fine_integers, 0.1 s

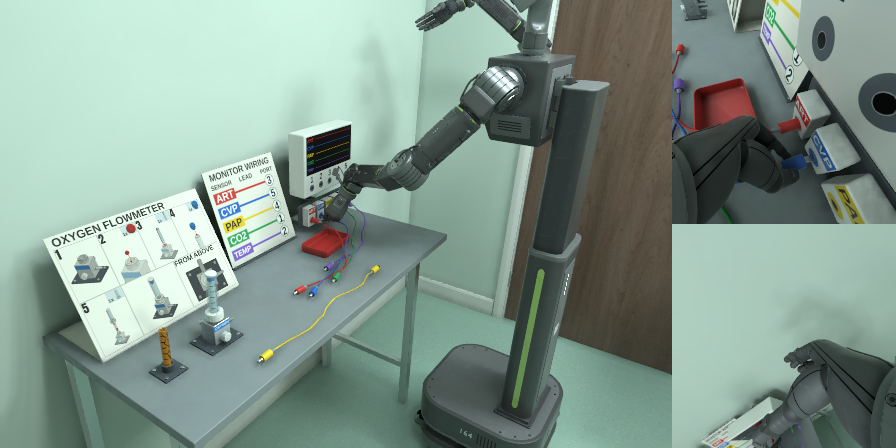R 523 -225 710, 29 90 -34, 82 -41 -40, 81, tips 13 -10 103, 18 89 104, 3 90 105, -11 90 102, -24 88 86. L 606 234 49, 55 -32 -77, 6 -90 42, 6, tips 13 -25 104, 13 -49 105, 5 -38 53, -9 -36 47, -18 -35 43. Base. Camera -407 1519 736, 55 -73 -40, -79 -61 1
52287,-22482,71015,-18690,-8143,-9512,8060,1252,-1036,10329,1775,8899,10427,330,8962,10528,-1055,8990,10218,-2365,8785,8576,60552,23371,4851,26162,2504,7756,564,1274,-2549,10430,1319,-4934,10526,513,-3812,5260,-879,-3570,4690,-1807,-3460,4314,0,0,0

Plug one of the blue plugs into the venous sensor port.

52271,-22473,71024,-18685,-8148,-9519,8060,1252,-1034,10329,1776,8898,10428,330,8961,10529,-1056,8989,10218,-2365,8784,8576,60923,23381,4886,26169,2510,7777,0,1431,-4002,9916,1583,-3526,10008,507,-3759,5288,-851,-3548,4684,-1770,-3459,4322,19,-3,-5
